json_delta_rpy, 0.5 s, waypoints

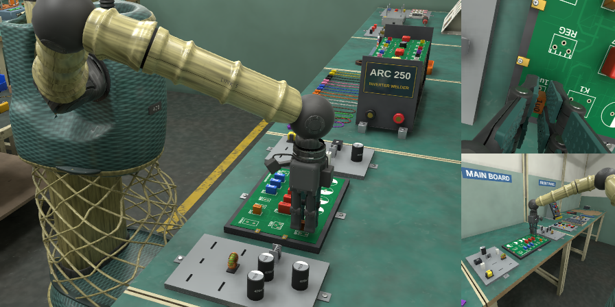R 819 -307 39, 0 0 -100, -13 99 0, 11. Base. Camera 1155 -1192 639, -45 78 -43, 87 50 0

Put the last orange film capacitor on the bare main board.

{"arm": {"position": {"x": -0.2, "y": -0.8, "z": -9.0}, "rotation": {"roll": 0.0, "pitch": 0.0, "yaw": -0.1}, "grip": 0.00}}
